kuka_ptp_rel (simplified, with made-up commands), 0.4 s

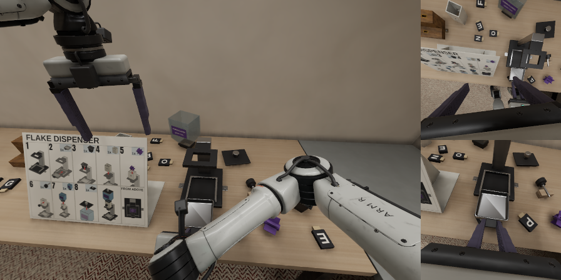R joints 70 7 -103 116 -142 105 -56, 384 -14 45, 54 -14 -83, -25 -97 0, 31. L joints 122 22 -107 70 -61 97 -135, 526 145 340, 0 0 -100, 0 -100 0, 128. Torso joints 377. Base. Camera 156 -16 561, 79 -15 -59, -19 -98 0

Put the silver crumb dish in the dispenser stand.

R: PTP_REL {A1 5.97, A2 2.14, A3 -3.33, A4 -4.02, A5 4.26, A6 -8.88, A7 -1.62}
R: GRIP(0.4)
L: PTP_REL {A1 0.03, A2 0.04, A3 0.00, A4 0.08, A5 0.00, A6 -0.01, A7 0.04}
